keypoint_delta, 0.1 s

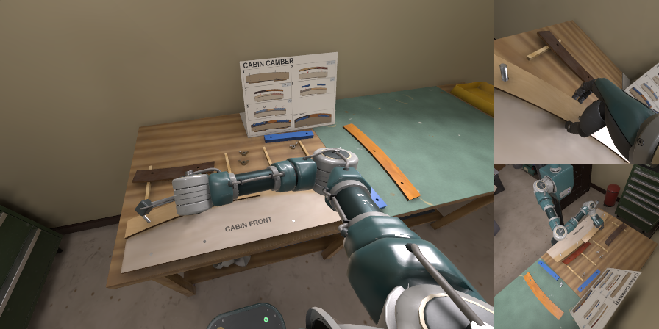R -158 520 293, 0 100 1, -34 -1 94, 46, tips 15 13 124, 24 74 125, 6 75 125, -10 43 56, -22 42 51. Base. Head -13 50. Camera 568, 0 76 65, 100 0 0

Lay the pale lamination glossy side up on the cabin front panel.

R500500500501501496498501505t500499500i501502500m500502500r500500500l501499501 B500500500
